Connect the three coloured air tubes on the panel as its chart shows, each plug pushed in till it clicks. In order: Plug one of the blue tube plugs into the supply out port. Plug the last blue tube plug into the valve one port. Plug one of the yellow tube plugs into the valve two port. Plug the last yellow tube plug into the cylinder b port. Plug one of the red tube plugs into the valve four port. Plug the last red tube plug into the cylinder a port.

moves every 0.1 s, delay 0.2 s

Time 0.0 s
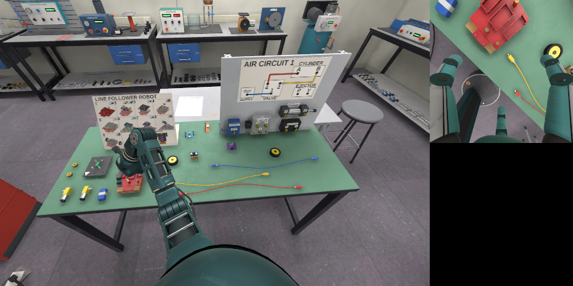C548 R420657346494599513591501541148t500416653i573542653m427542653e469627293 E510547

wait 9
R501500500
R504502497498501502500t500506500i495497500m505497500
R508505494496501505500t500512500i490494500m510494500
R513507491494502508500t500511500i490494500m510494500
R517507488493503510500t500509500i491495500m509495500
R519507485491503512500t500506500i491495500m509495500
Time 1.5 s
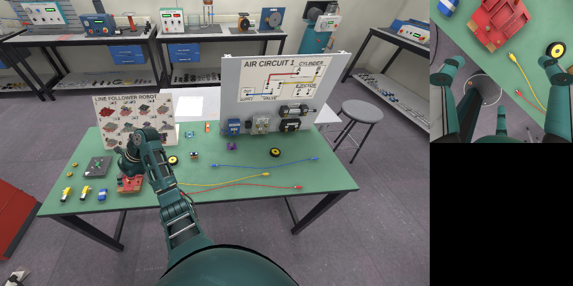C548 R421658344491599510591505541139t500422653i567539653m433539653e471629292 E510547

R520506482490503513500t500505500i491495500m509495500
R520503480490503513500t500505500i491495500m509495500
R520500479491503514500t500507500i491495500m509495500
R519498478491503514500t500508500i491495500m509495500
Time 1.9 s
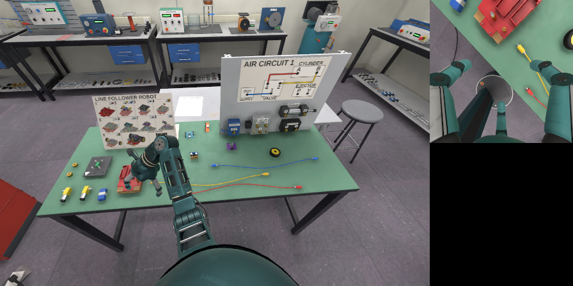C548 R428661338475597499590524535114t500433653i556532653m444532653e480635288 E510547

R519496478492503514500t500508500i490494500m510494500
R517495479493503513500t500508500i490494499m510494499
R514494482494502511500t500508500i490494494m510494494
R509495486495501508500t500508500i489494489m511494489
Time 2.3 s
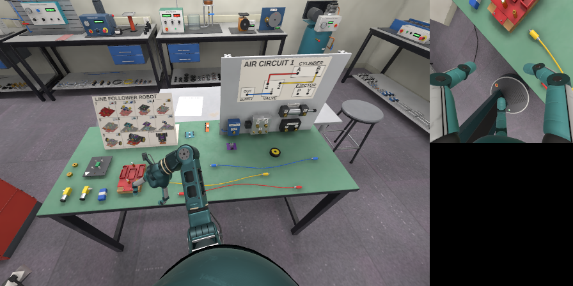C548 R435660329455589490585546527092t500441653i545526653m455526653e489642280 E510547

R506496490496501506500t500509499i489494485m511494485
R503498494t500512493i490494489m510494489
Rt500512489i492495494m508495494
R500500500t500511487i497499499m503499499
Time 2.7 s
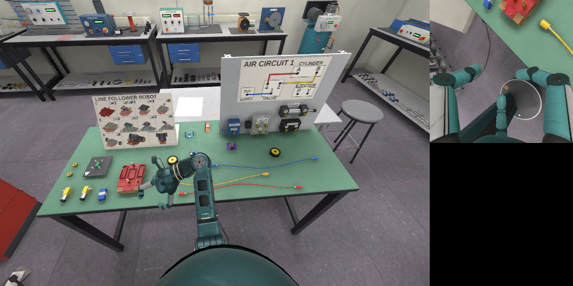C548 R439657322444581485579558521062t500452653i530518642m470518642e494645274 E510547

Rt500512490i497498500m503498500
Rt500509494
Rt500506499i499499499m501499499
Rt500500502i492495495m508495495 B500500496
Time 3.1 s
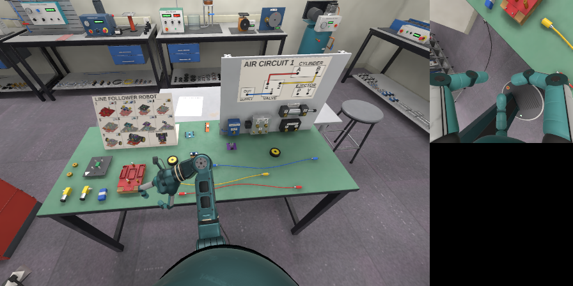C548 R440657322443581485578559521042t500468639i524514637m476514637e494646273 E510547

Rt500495501i499500500m501500500 B500500489
Rt500501498 B500500478
R501500500t500503498 B500500468
Ri502501501m498501501 B500500458
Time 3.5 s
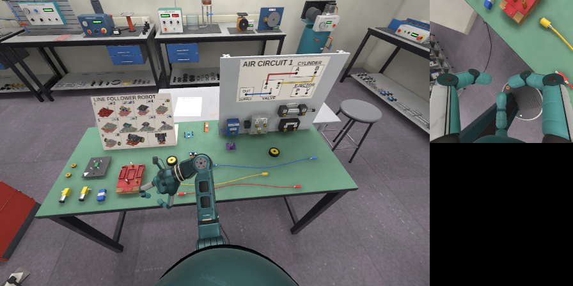C548 R440657322443581485578559521031t500471638i519511634m481511634e494645273 E510547

Rt500502500 B500500449
R501500501 B500500441
B500500434
B500500429
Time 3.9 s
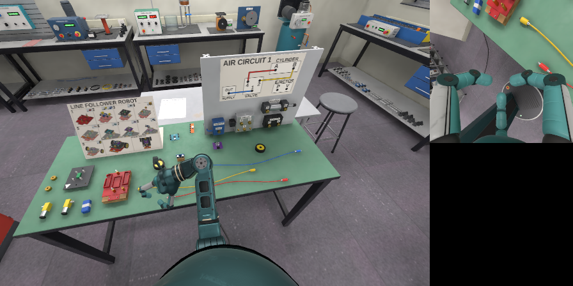C548 R440657322443581485578559521034t500474636i522512636m478513636e494645273 E510547

B500500424
R501499500 B500500419
B500500416
B500500415
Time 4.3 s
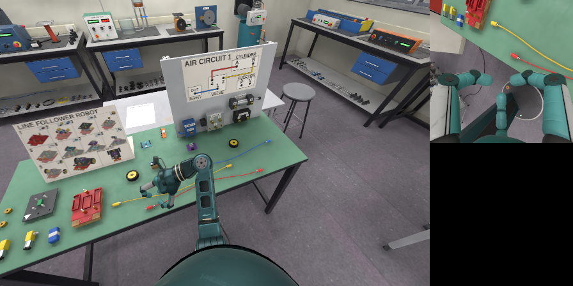C548 R440657322443581485578559521034t500474636i522513636m478513636e494645273 E510547

B500500415
B500500416
B500500418
B500500422
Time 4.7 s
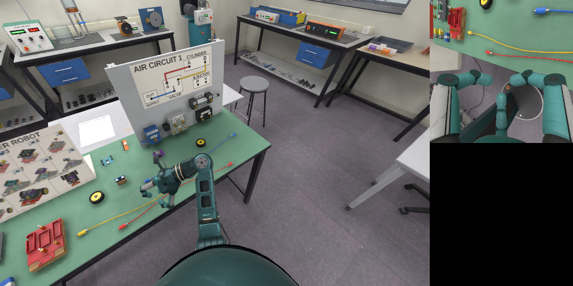C548 R440657322443581485578559521034t500474636i522513636m478513636e494645274 E510547

B500500426
B500500431
B500500439
B500500446
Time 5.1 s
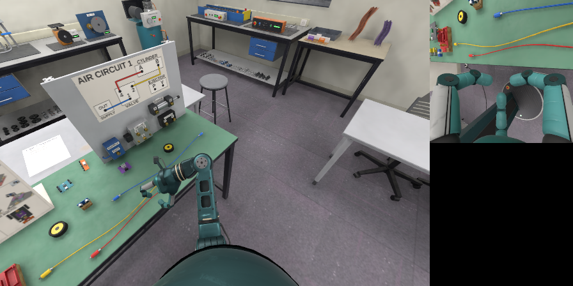C548 R440657322443581485578559521034t500474636i522513636m478513636e494645274 E510547

R499500499 B500500455
B500500464
B500500474
B500500484
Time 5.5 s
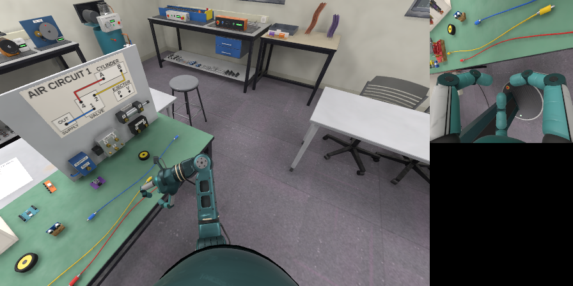C548 R440657322443581485578559521034t500474636i522513636m478513636e494645273 E510547

R499500500
B505500507
B512500520
R499501501 B521501534
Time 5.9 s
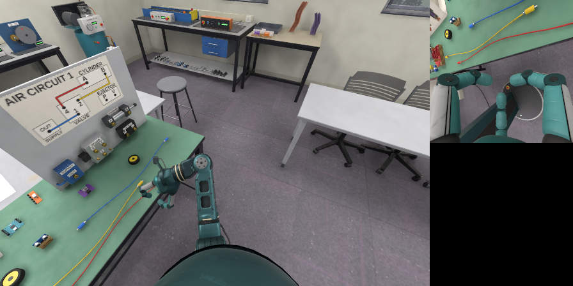C548 R440657322443581485578559521034t500474636i522513636m478513636e494645273 E510547

B528501546
R499501502 B535502557
R499501501500499500500 B540502566
B544503573
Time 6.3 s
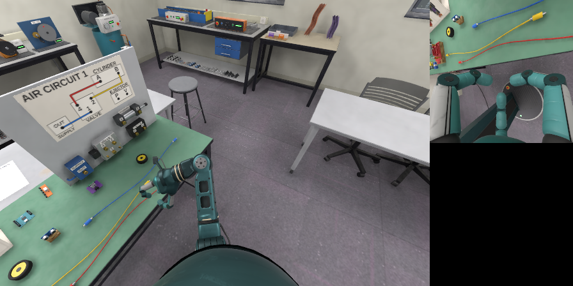C548 R440657322443581485578559521034t500474636i522513636m478513636e494646274 E510547

R499500500 B547503577
B549504579
B549504578
B548504577
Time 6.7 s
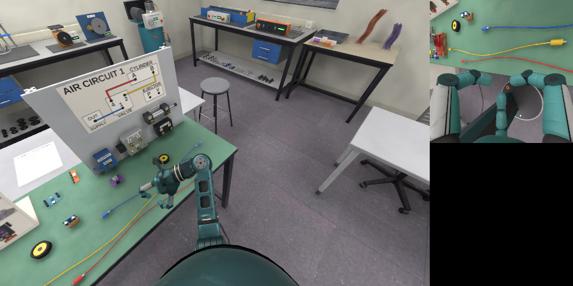C548 R439657322443581485578559522034t500474636i522513636m478513636e494645274 E510547

B544503570
B540503563
B534502554
B527502543
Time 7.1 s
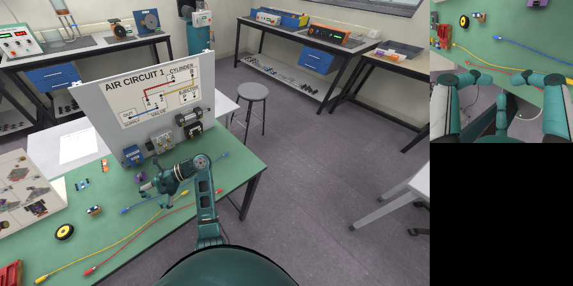C548 R439657321443581485578559522034t500474636i522513636m478513636e493645273 E510547

B520501531
R501499499 B512501518
hold
hold
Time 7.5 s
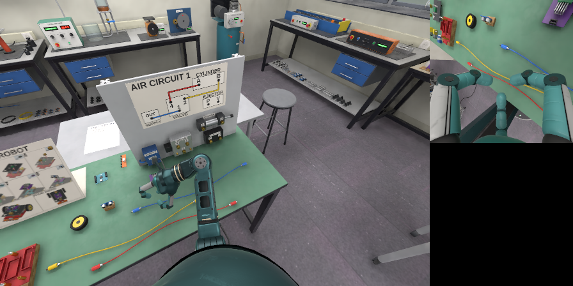C548 R439657321443581485578559522034t500474636i522513636m478513636e494645273 E510547

hold
hold
hold
hold
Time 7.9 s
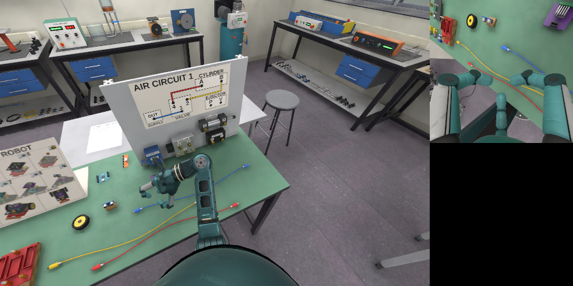C548 R440657322443581485578559522034t500474636i522513636m478513636e494645274 E510547

hold
hold
E501500
E514499
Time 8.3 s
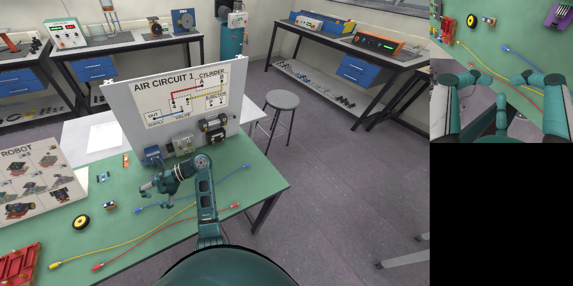C548 R440657322443581485578559522034t500474636i522513636m478513636e494645273 E510547

E542498
E574497
E598496
E603495
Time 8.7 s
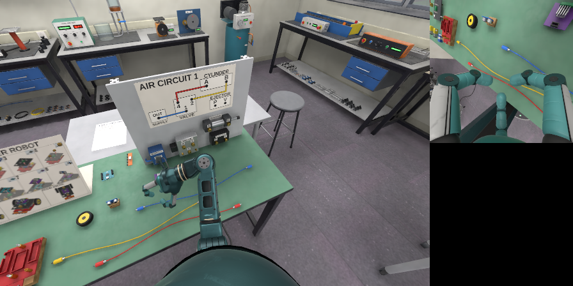C547 R444657324443581488579559518034t500474636i522513636m478513636e496645274 E513547

E586496
hold
hold
hold
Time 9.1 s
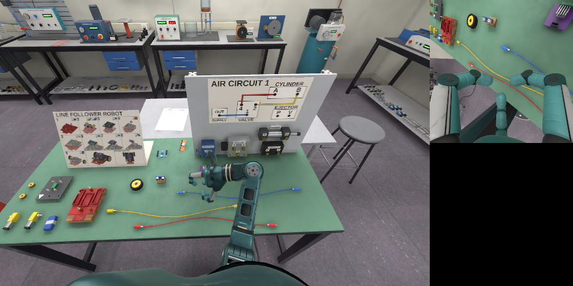C546 R486657337442581511580559486034t500474636i522513636m478513636e514646270 E536546

hold
hold
hold
hold
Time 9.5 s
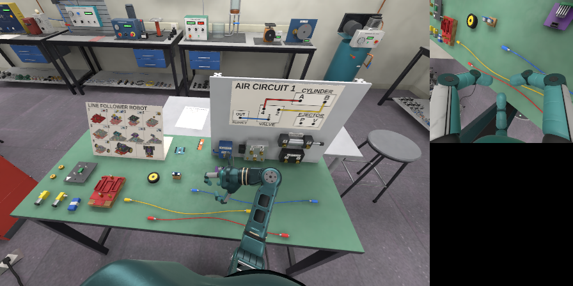C546 R495657337443581516578559479034t500474636i522513636m478513636e517646268 E541546

R496505506500499500500
R491510512500498500500
R486516519500496500500
R484521523500494500500
R481525525501493500500
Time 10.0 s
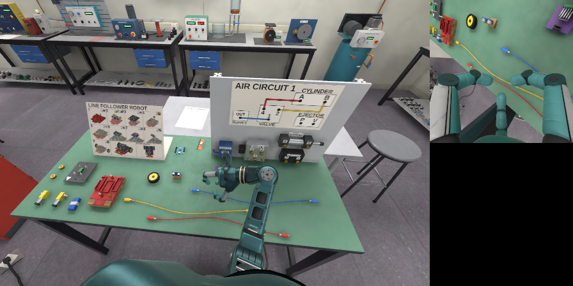C546 R493660340443581515578559480034t500474636i522513636m478513636e517645270 E541546

R481527524501493500500
R483525519500494500500
R487522513500495500500
R491518508
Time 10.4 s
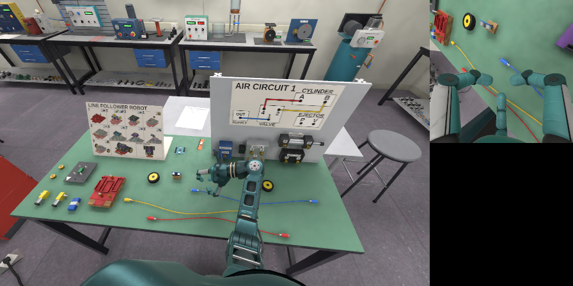C546 R486671350442581509580559488034t500474636i522513636m478513636e516641278 E541546

R493514505500499499500
R496508502
R499503501
hold
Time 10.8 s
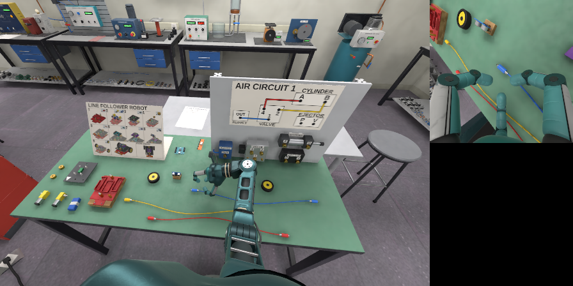C546 R482678353442581506581559491034t500474636i522513636m478513636e515638283 E541546

hold
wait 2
R491510500
R481521500
R475527499
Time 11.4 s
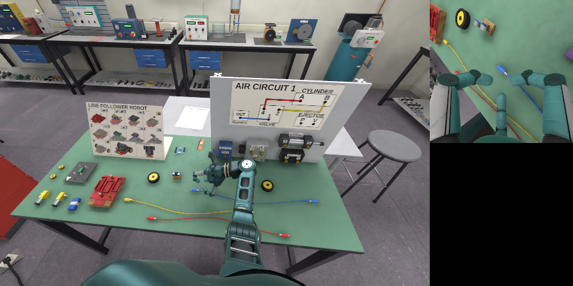C546 R482678353442581507581558491034t500474636i522513636m478513636e515638284 E541546

R477526500
R485520500t500502499i497498499m503498499
R493513500t500502500i498499500m502499500
R498508500t500501500i499499500m501499500
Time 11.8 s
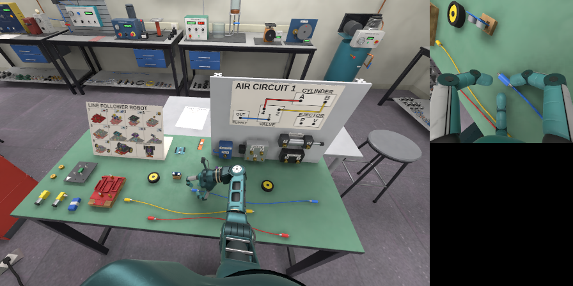C546 R472689353442581506581558491034t500474636i522513636m478513636e511638284 E541546

R500505500t500503499i497498498m503498498
R500503500t500504500i496498500m504498500
R500502500
R500502500t500503501i497498501m503498501
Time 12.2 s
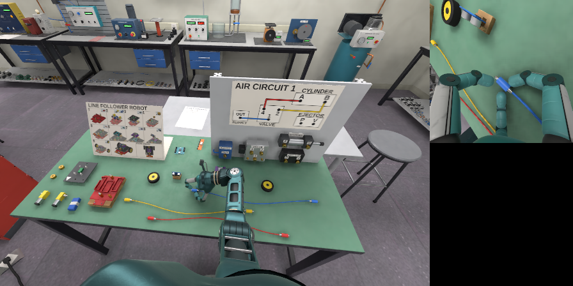C546 R471692353442581506581558491028t500477636i519511635m481511635e510638285 E541546

R500503500t500503501i496498501m504498501
Rt500504500i496498500m504498500
Rt500504500i496498500m504498500
Rt500505500i496498500m504498500
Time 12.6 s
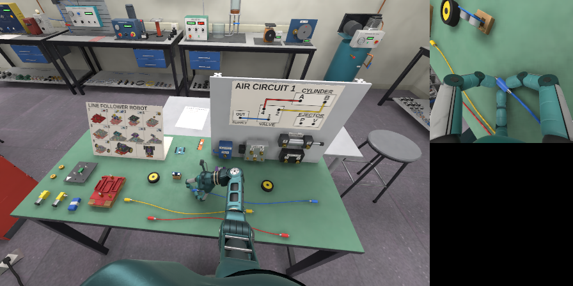C546 R471692354442581507581558491018t500482637i515508636m485508636e510638286 E541546

Rt500504500i500500499m500500499
Rt500504500i500500499m500500499
Rt500500499i499499499m501499499
Rt500502499i495497498m505497498
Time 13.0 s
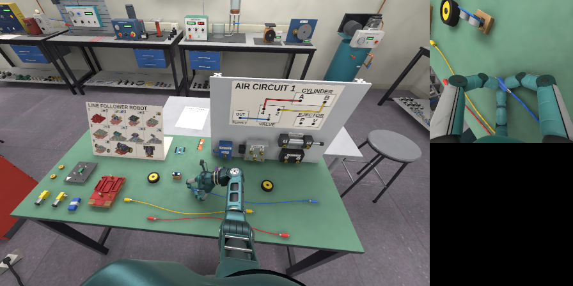C546 R471692354442581507581558491013t500487637i514508637m486508637e510638286 E541546

Rt500502498i494497497m506497497
Rt500503498i494496496m506496496
Ri493496495m507496495
Rt500502499i492496495m508496495
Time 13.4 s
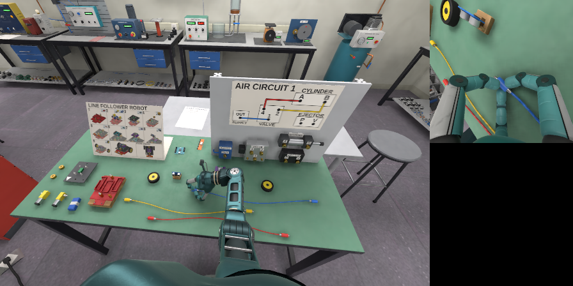C546 R471692354442581507581558491012t500489635i514508637m486508637e510638286 E541546

R500501499i492495494
R501496500500500501500t500502499i491495494m509495494
R502488501501500502500i490494493m510494493
R505477503503501502500t500502499i489494493
R507470503504503502500t500502499i489493492m511494492
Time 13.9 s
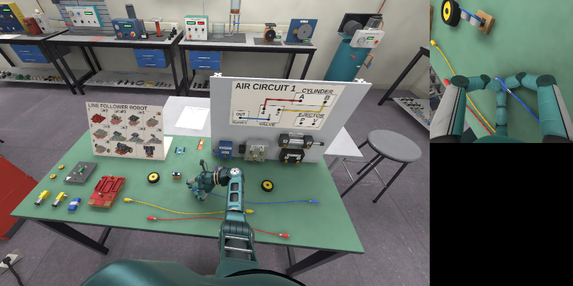C546 R471691354442581507580559491010t500491634i514508637m486508637e511638285 E541546

R508471503506508503500i488493491m512493491
R508476502508513504500
R509480502509517504500
R510481503508518504500
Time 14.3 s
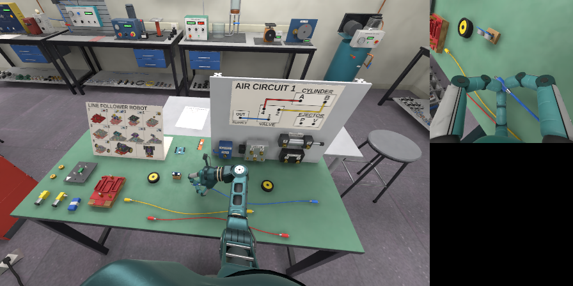C546 R474680355440578517578562489009t500492633i513508637m487508637e511641280 E541546

R511483503508517505500
R512486504508517505500
R514488505508518504500
R515489505508518504500
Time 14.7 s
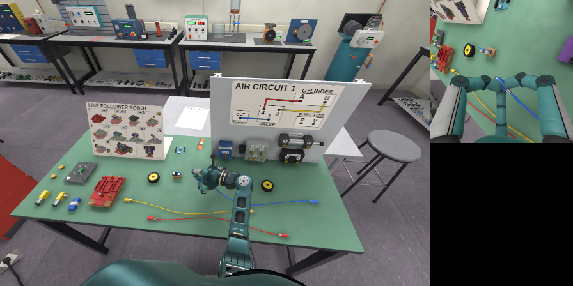C546 R479672357443571540570568479009t500492633i513508637m487508637e510647267 E541546

R516492505508518504500t500501500i488494491
R517494505508518504500i488494491
R518496506507518503500i488494491m512494491
R519498506506519503500i488494491m512494491
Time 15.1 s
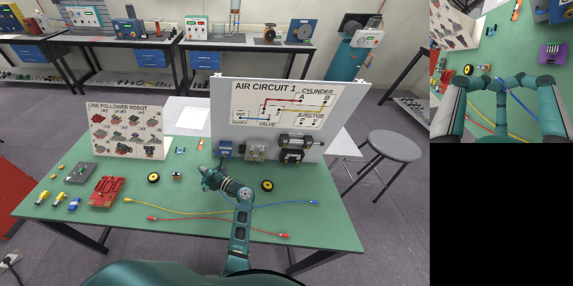C546 R485668360452562562559575470009t500492633i513507637m487508637e508650256 E541546

R518500507506519503500i488494491m512494491
R518502508505519503500i488494491m512494491
R518503509504519502500i488494491m512494491
R518504511503519502500i488494491m512494491
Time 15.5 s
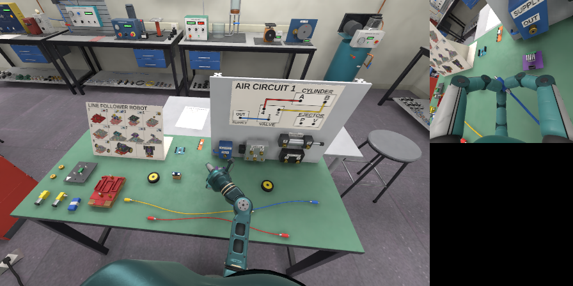C546 R494667363468555577546580462009t500492633i513507637m487508637e506652248 E541546

R517506513502520502500t500500501i488494491m512494491
R516507515501520502500i488494491m512494491
R514508516498520502500i488494491m512494491
R513510518496519502500i488494491m512494491
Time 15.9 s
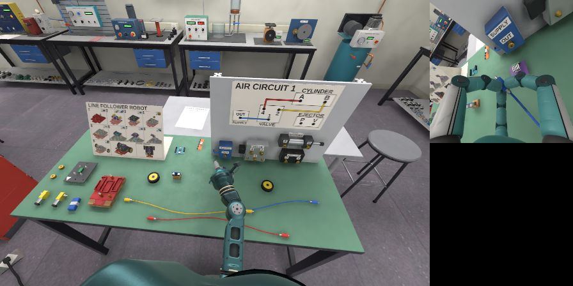C546 R502669368489551585532583454009t500492633i513507637m487508637e505652245 E541546

R510511520494519501500i488494491m512494491
R509513521492518501500i487494491m513494491
R506512520492515502500i487495491m513494491
R505512518492512502500i487495490m513494491
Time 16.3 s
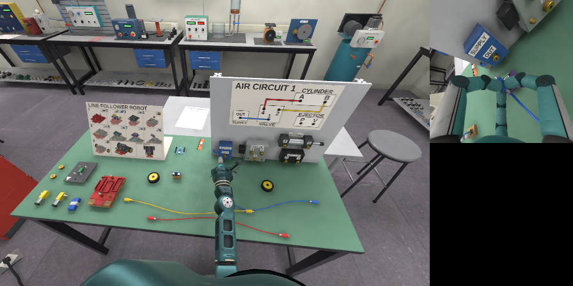C546 R507673376511557582516580442009t500492633i513507637m487508637e504652251 E541546

R503511516493508501500i487495490m513494490
R502510514494505501500i487495490m513494490
R501506508i487495490m513494490
R500502503i487495490m513494490
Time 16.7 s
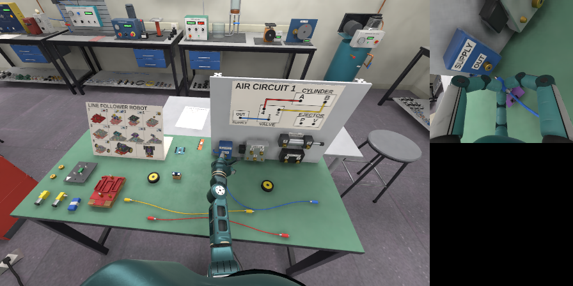C546 R510679383521565573505574433009t500492633i513507637m487508637e503649262 E541546

R500500500t500500501i487495490m513494490
Ri487495490m513494490
Ri487495490m513494490
R500499504i487495490m513494490
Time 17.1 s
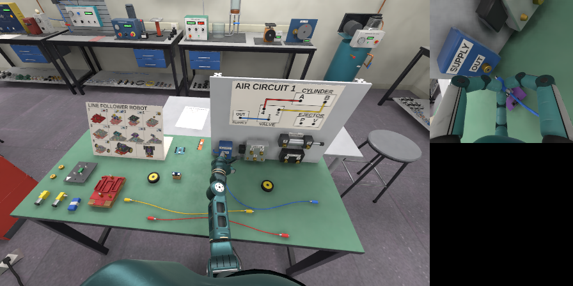C546 R510680384522567571503573431009t500492633i513507637m487508637e502648265 E541546

R500499509i487495490m513494490
R500499511i487495490m513494490
R500500510i487495490m513494490
R500500509i487495490m513494490
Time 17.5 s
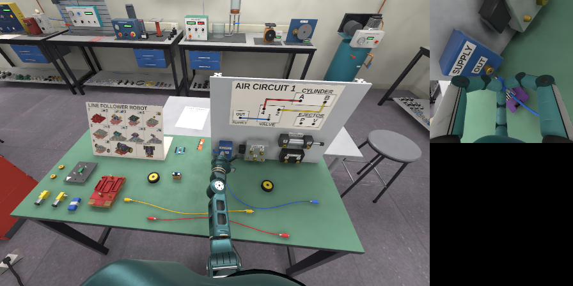C546 R510679386522566572503573431009t500492633i513507637m487508637e502647267 E541546

R500499507t500500502i487495490m513495490
R501500506i487495490m513495490
R501500506i487495490m513495490
R501499505i486495489m513495489
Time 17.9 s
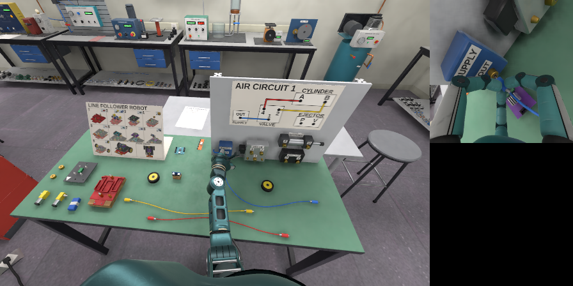C546 R510679390522567571503573431009t500492633i513507637m487508637e502646271 E541546

R501498505i486495489m513495489
R501498506i486495489m513495490
Ri486495489m513495490
Rt500499502i486495490m513495491
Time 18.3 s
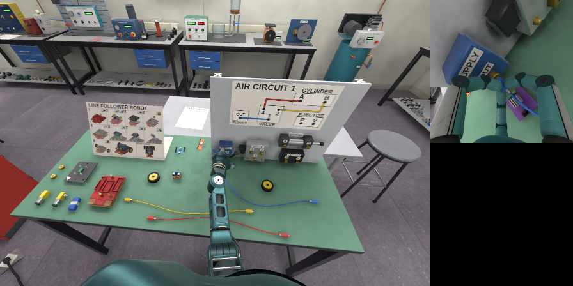C546 R510679392522567571503573431009t500492633i513507637m487508637e502645273 E541546

Ri486495490m513495491
Ri486495490m513495491
Ri486495490m513495491
Rt500501500i484494487m516493488
Rt500506497i479491481m521490482
R500499503t500507496i477490479m523489480
Ri477490479m523489480
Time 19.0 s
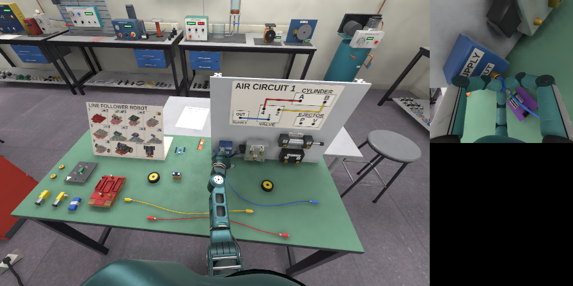C546 R510679392522567571503573431009t500492633i513507637m487508637e502645273 E541546

Ri477490479m523489480
Ri477490479m523489480
R500499503i477490479m523489480
R500499504i477490479m523489480
R500499505i477490479m523489480
R500498507t500507497i477490478m523489479
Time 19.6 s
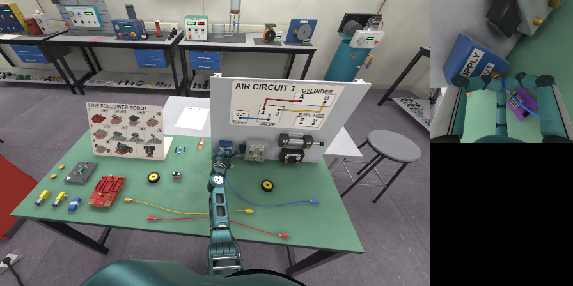C546 R510679392522567571503572431009t500492633i513507637m487508637e502645273 E541546

R500498508i477490478m523489479
Rt500506498i477490478m523489479
Rt500505499i477490478m523489479
Ri477490478m523489479
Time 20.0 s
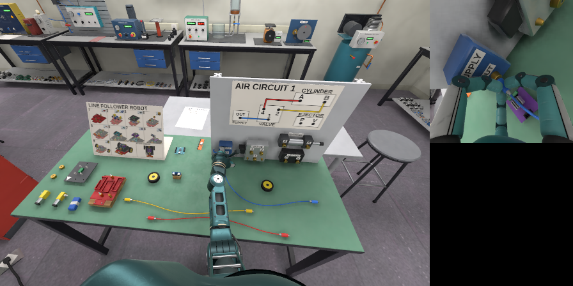C546 R510679393522567571503572431008t500493632i513507637m487508637e502644275 E541546

Ri477490478m523489479
Rt500505500i477490478m523489479
R501499505i476490478m523489479
R501499506i476490478m523489479
R501500506t500504500i476490477m523489478
R501500507i476490477m524489478
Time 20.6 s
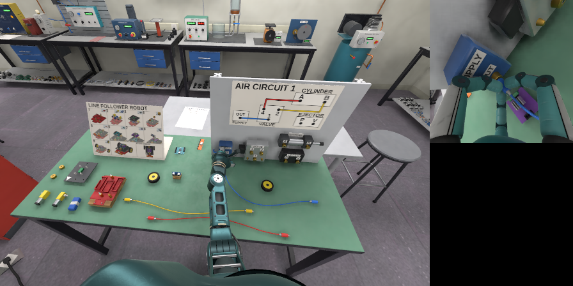C546 R510679393522567571503572431008t500493632i513507637m487508637e502644275 E541546

R501499507i476490477m524489478
R500499508t500504501i476490477m524489478
Ri476490477m524489478
Rt500503502i476490477m524489478
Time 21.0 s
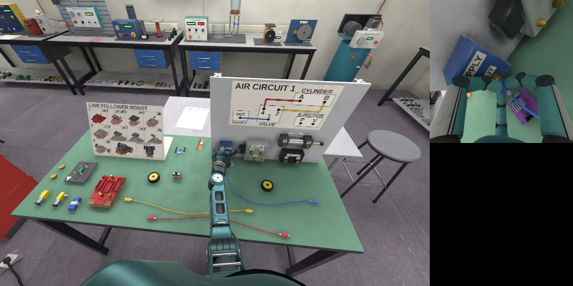C546 R510679394522567571503572431008t500493631i513507637m487508637e502644276 E541546

Rt500508495i479488481m521488481
hold
R500499507t500506497i484491487m516491487
R500499503t500501500i494496496m506496496
